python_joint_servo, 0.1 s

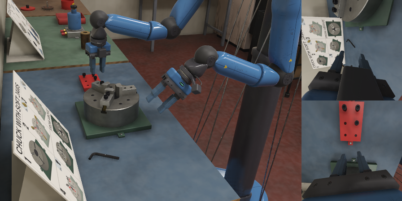R joints -4 28 78 -4 -103 -104, 605 -195 119, 4 -7 -100, -96 -29 -2, 34. L joints 0 -18 130 0 -66 -98, 473 217 168, 72 0 -70, -69 14 -71, 48. Torso joints 783. Base. Camera 783 1073 685, -28 -83 -49, -96 29 6
right.servo_j([-0.069, 0.483, 1.356, -0.072, -1.801, -1.812])
right.gripper.move(0.034)
left.servo_j([0.007, -0.311, 2.261, 0.005, -1.153, -1.719])
left.gripper.move(0.048)
torso.move(0.783)
base.move(0.000, 0.000, 0.000)

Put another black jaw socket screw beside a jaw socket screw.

right.servo_j([0.050, 0.480, 1.301, -0.030, -1.757, -1.815])
left.servo_j([0.005, -0.311, 2.261, 0.002, -1.154, -1.717])
